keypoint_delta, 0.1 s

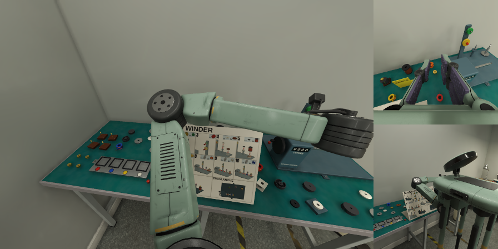R 368 255 389, 32 42 85, 92 9 -39, 25. Base. Camera 555, 0 58 81, 100 0 0

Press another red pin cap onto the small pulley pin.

R442484491512516490508520482 B500500500
